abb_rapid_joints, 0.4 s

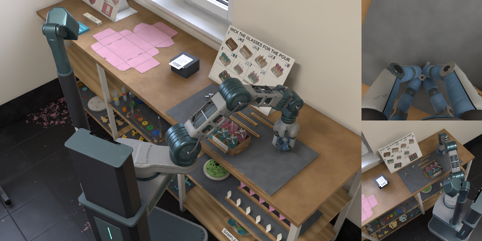R joints 70 -29 43 79 0 58 -99, 463 -466 35, 0 0 -100, 55 84 0, 10, tips 0 -13 159, 15 0 158, 0 16 159, -15 0 158. Torso joints 541. Base. Camera -783 -666 1385, 62 35 -70, 46 -89 -4
MoveAbsJ [70.4,-28.8,43.0,79.4,0.3,57.6,-98.6], vmax, fine, tool0;
g_MoveTo 10.1;
Set_thumb [0.0,-13.4,158.6];
Set_index [15.0,0.0,158.4];
Set_middle [0.0,15.7,158.8];
Set_ring [-14.7,0.0,158.1];
Set_torso [540.8];
Set_base [0.0,0.0,0.0];

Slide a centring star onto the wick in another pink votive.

g_MoveTo 0.0;
Set_thumb [0.0,-2.5,151.3];
Set_index [-0.5,0.0,148.7];
Set_middle [0.0,-1.4,148.6];
Set_ring [1.6,0.0,148.4];
